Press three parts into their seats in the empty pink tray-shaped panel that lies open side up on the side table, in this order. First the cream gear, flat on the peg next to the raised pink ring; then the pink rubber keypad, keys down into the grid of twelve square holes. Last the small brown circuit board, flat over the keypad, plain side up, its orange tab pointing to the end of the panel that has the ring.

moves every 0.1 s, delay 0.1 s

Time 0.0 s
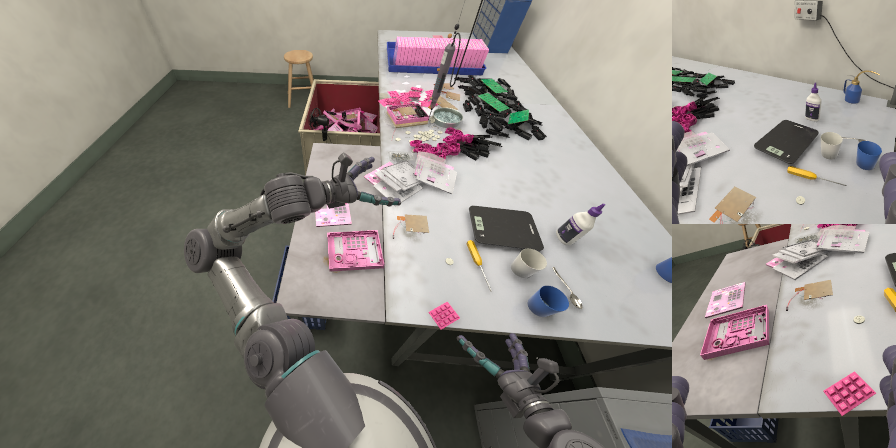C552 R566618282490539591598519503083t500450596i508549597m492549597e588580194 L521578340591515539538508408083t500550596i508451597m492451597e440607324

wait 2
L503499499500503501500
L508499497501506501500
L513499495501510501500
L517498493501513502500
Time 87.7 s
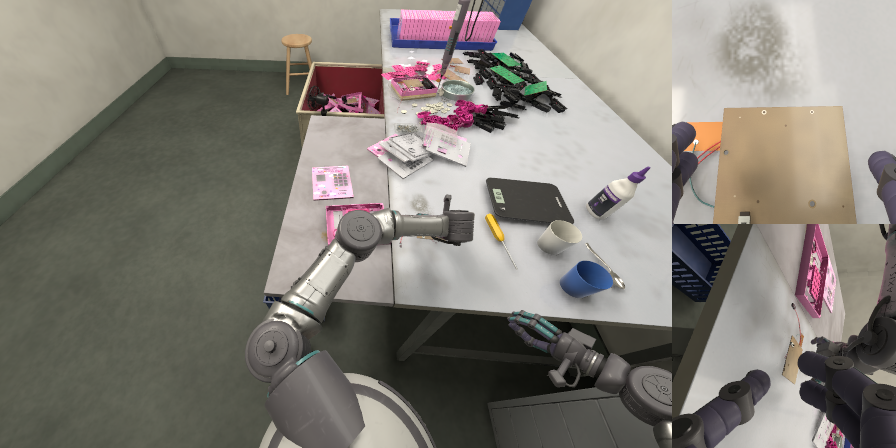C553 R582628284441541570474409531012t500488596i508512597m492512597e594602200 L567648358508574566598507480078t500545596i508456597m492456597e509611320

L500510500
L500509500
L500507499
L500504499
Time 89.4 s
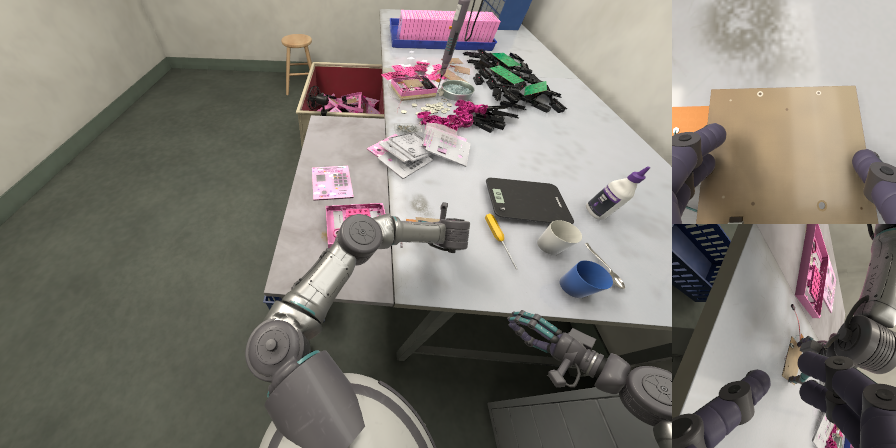C553 R582627284441541570474409531012t500488596i508512597m492512597e594602200 L568653358509574566598507480059t500537597i508471598m492463597e510613320

hold
hold
hold
L499497501t500488500i500499500m500512500
L499493501t500490500i500498500m500510500
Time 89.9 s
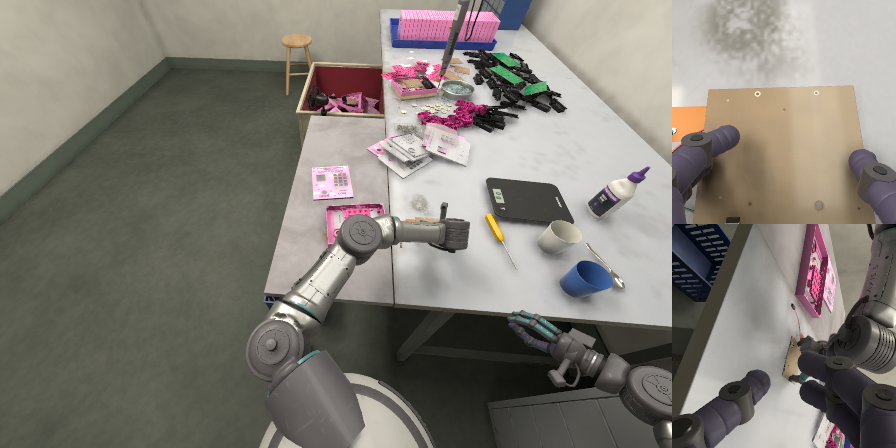C553 R582628284441541570474409531012t500488596i508512597m492512597e594602200 L567653358508574566598507480055t500535597i508475597m492462597e510613320

L500489500t500493500i500497500m500510501
L500487499t500494500i500496500m500510501
L500491500t500495500m500509501
hold
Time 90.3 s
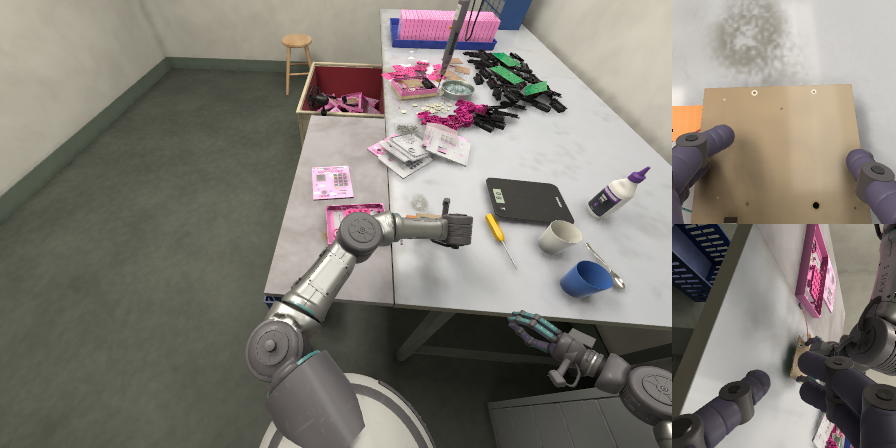C553 R582627284441541570474409531012t500488596i508512597m492512597e594602200 L567649358508574566598507480057t500535597i508472597m492461597e510611320

Lt500496500i500498500
Lm500508501
L498498500
L491487501
L481477503e479491511
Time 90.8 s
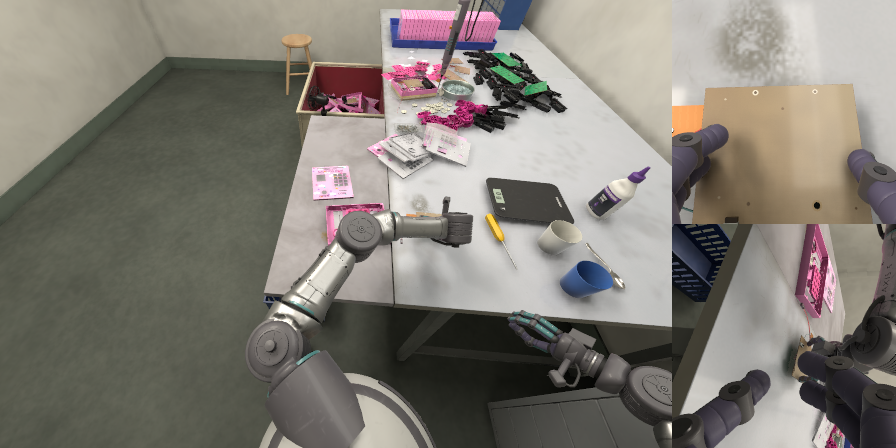C553 R582628284441541570474409531012t500488596i508512597m492512597e594602200 L567647359508574566598507480058t500535596i508470597m492461597e509610320

L468477505500498500500
L458482507499496500500
L452490508498495499500
L449499508498494499500
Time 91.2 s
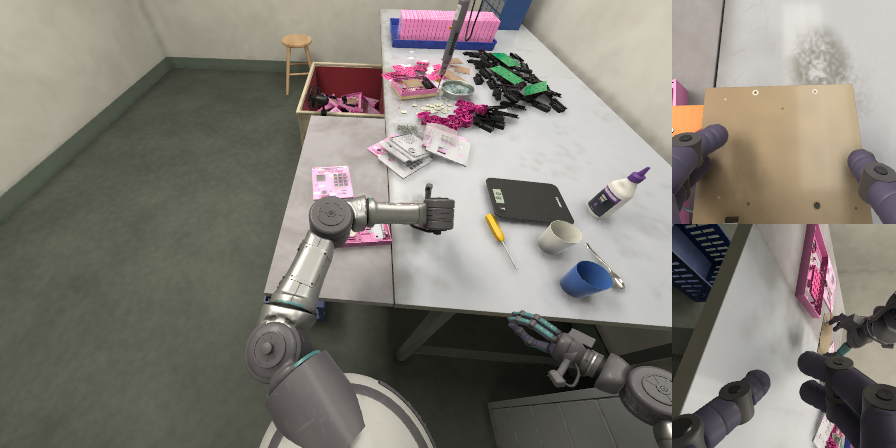C553 R582628284441541570474409531012t500488596i508512597m492512597e594602200 L549639362505575566599506485058t500535596i508470597m492461597e491606327

L449503508498493500500
L450504508499493500500
L452506508499494500500
L455508508498495500500
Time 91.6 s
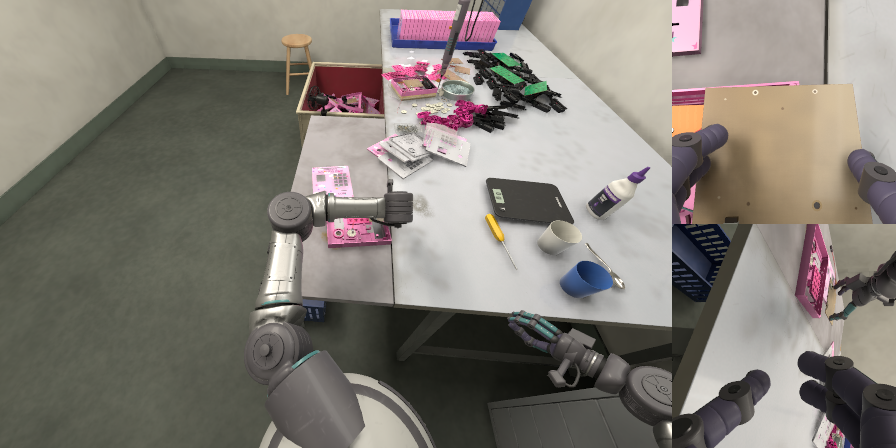C553 R582628284441541570474409531012t500488596i508512597m492512597e594602200 L529640365500576565600506494058t500535596i508470597m492461597e476607329

L466513506
L479516503
L490511501
hold
